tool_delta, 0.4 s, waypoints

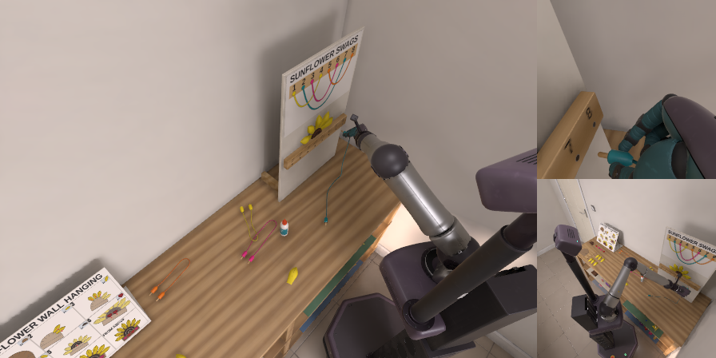R 354 1018 1061, -48 71 52, 73 0 68, 4, tips 16 33 124, 16 60 125, 7 44 68, -10 41 61, -21 40 55. Base. Camera 2096, 0 79 62, 100 1 0

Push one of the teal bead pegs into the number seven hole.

R504492506500500500496t500504499i500496499m500500501r500500500l500500500 B500500500
